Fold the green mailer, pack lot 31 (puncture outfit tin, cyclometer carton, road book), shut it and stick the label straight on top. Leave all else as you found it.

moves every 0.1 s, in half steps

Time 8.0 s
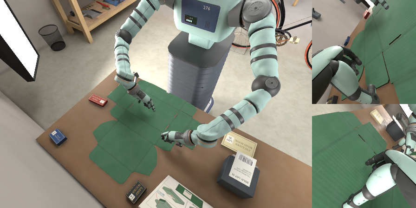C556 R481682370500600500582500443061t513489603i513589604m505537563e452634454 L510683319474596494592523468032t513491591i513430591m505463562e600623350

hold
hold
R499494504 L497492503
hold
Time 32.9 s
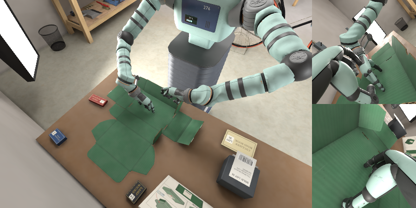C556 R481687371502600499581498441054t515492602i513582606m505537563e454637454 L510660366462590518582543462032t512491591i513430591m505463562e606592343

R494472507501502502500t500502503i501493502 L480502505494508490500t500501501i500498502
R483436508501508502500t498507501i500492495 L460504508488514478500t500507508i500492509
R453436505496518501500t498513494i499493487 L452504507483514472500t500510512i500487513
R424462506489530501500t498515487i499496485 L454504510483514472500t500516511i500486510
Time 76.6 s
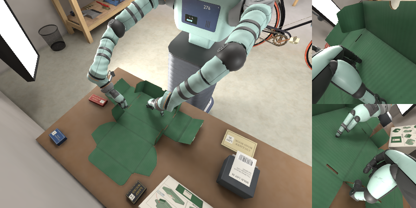C556 R448676366495600493578499438012t519522591i514556592m505537562e446620451 L491688367499600500580501440061t513512602i509414604m505463562e559593356

R475506464485506510500t495501500
R484502477490502507500t494501500 Li504512503
Rt493501499 Li505512503
R497498495t492501499
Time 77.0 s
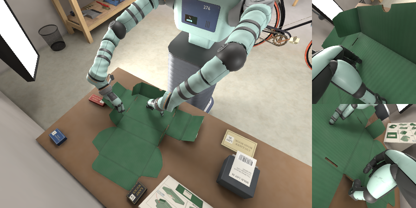C556 R445677362490598486577498436012t520521591i514556592m505537562e447621449 L491688366499600500581501441060t514511602i509414604m505463562e559592356

R497498495500500500500t491501499 Li506512503
Rt490501499
Li507512503
Rt489502499
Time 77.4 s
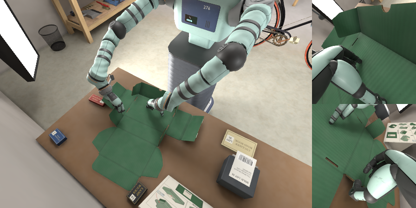C556 R445677361490598485576498436012t518522591i514556592m505537562e447621449 L491688366499600500581501441060t514511602i509414604m505463562e559592356

R499498496t489502499 Li508512503
Rt489502499 Lt502494501
Rt489502498 Li509512503
Rt489502498 Li509512503
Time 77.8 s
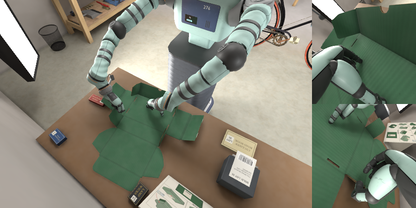C556 R445677361490598485576498436012t514522591i514556592m505537562e447621449 L491688366499600500581501441059t514511602i511415604m505463562e559593356

Li509512503
hold
Rt491501499
hold
Lt503495501
Rt492500499
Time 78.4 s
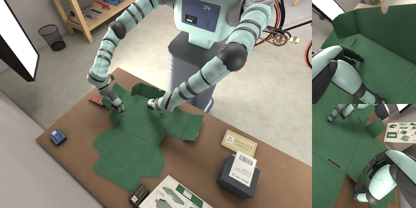C556 R445677361490598485576498436011t513523590i514556592m505537562e447621449 L491688366498600500581501441059t514511602i514415605m505463562e559593356

Rt493500499
hold
hold
Li505511503
hold
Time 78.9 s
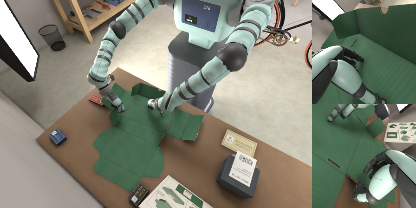C556 R445677361490598485577498436012t513522590i514556592m505537562e447621449 L491688366498600500581501441059t514511602i514415605m505463562e559593356

Rt494500499 Li504511503
Li504511502
hold
hold
R503474505t493496500i499504500
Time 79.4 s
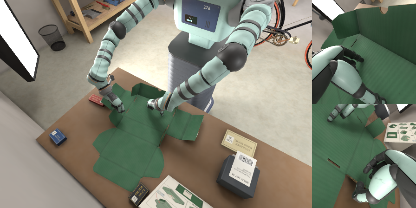C556 R445677361490598485577498436012t513522590i514556592m505537562e447621449 L491688366499600500581501441059t514511602i514415605m505463562e559593356

R507450512 Li503511502
R505442512t497496500e476466518
R502444507t504498501
R501464502t506500500 L512526510501508498500
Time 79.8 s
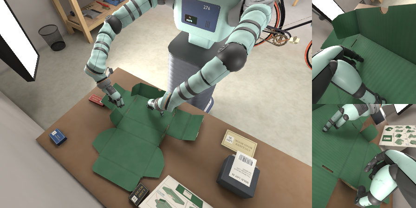C556 R446666363490598485577498436018t508518590i514560592m505537562e442615454 L491688366499600500581501441059t514511602i514415605m505463562e560592356

R502488501t505500500 L515526513501516498500
Rt503500500 L517526515501518498500
L518526516501518498500
L520526516501518498500
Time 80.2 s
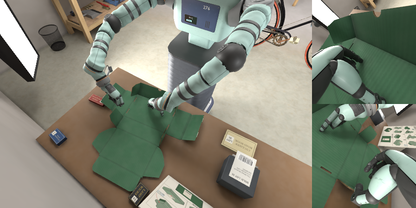C556 R446665363490598486577498436018t513518591i514560592m505537562e442614454 L492688368499600500574501433059t513510602i512415604m505463562e559593356

L518526516501518498500
L517526513503512497500
hold
L512526508501504498500i506511503
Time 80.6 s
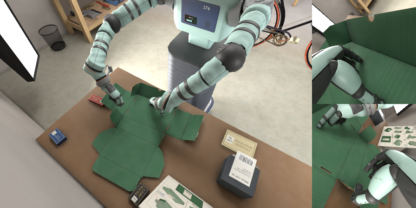C556 R446665363490598486577498436018t514518591i514560592m505537562e442614454 L493688369499600500569501427058t511510602i511415604m505463562e559593356

hold
Li507511503
hold
R502498501
Li507511503
R502496501
Li508511503
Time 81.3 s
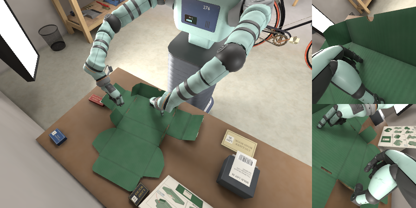C556 R446665364490598486577498436018t514518591i514560592m505537562e442614454 L493688369499600500569501427058t511510602i512415605m505463562e559593356

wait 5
Li506511502
hold
hold
hold
Li505512503
hold
hold
hold
hold
Li505511502
hold
hold
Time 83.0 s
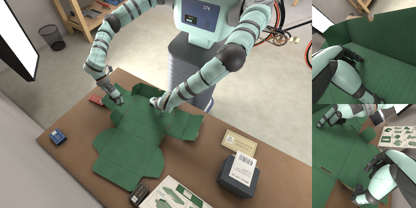C556 R446664364490598485577498436018t514518591i514560592m505537562e441614454 L493688369499600500569501427058t511510602i514415605m505463562e559593356

hold
hold
Li504511503
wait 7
Li504510502
hold
hold
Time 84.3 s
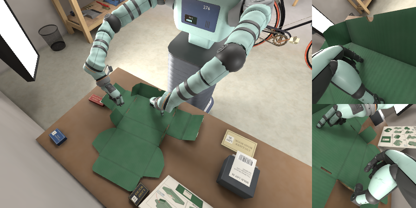C556 R446664364490598485577498436018t514518591i514560592m505537562e442614454 L494688369499600500568501427058t511510602i513415605m505463562e559593356

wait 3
Li504511503
hold
hold
Li505511502
hold
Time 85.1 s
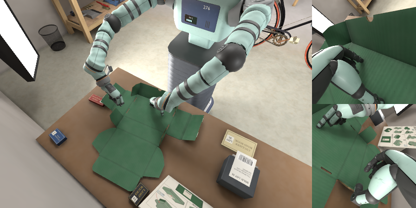C556 R446664364490598485577498436018t514518591i514560592m505537562e442614454 L494688369499600500568501427058t511510602i513415605m505463562e559593356

Li505510502
hold
hold
Li505511503
L510510507
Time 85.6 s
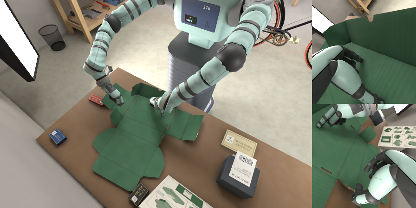C556 R446665364490598486577498436018t514518591i514560592m505537562e442614454 L494687369499600500568501427058t511509602i513415605m505463562e559593356

L510484507
L507470504i503511502
L504476501t499502501i500501500
Lt497503501i496489498
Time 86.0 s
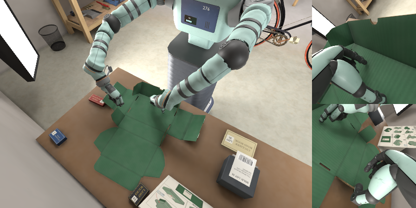C556 R446664363490598486577498436018t514518591i514560592m505537562e441614454 L495684369500600501568501427052t515508604i517424607m505463562e560589355

L503496503t497503500i496487497
Lt498502499i496489497
L502498501 B501496504
B503484516
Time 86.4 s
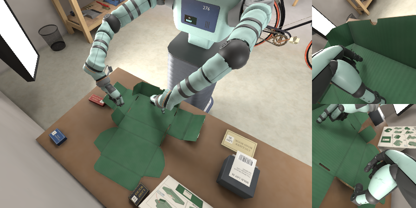C556 R446664362490598486577499437018t514518591i514560592m505537562e441614454 L495684369499600501569501427060t513510603i513411604m505463562e560588356

L499498502t500501500 B507468531
B510457541
B511454544
B510459540
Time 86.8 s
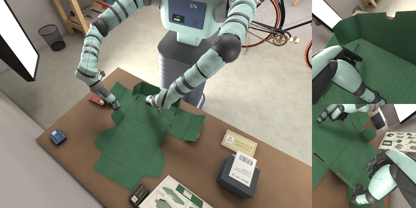C556 R441665356493598484585498447018t514518591i514560592m505537562e427614446 L488684369500600500577500436061t513511603i513411604m505463562e556589363

B507470529
B503486514
hold
hold
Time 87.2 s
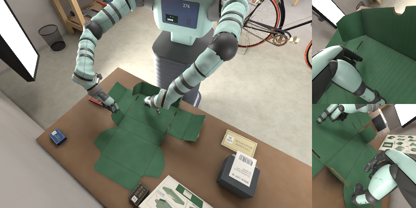C556 R442664353493598484587499450018t514518591i514560592m505537562e421614442 L488684367499600501579501439061t513511603i513411604m505463562e555588365

hold
hold
hold
hold
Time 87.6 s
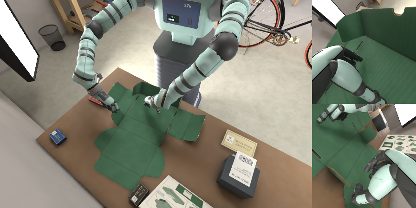C556 R441665353493598484587498450018t514518591i514560592m505537562e421614442 L487684368500600501579500439061t513511603i513411604m505463562e555588365

hold
hold
hold
R502514499500502500500 L512502493500490500500
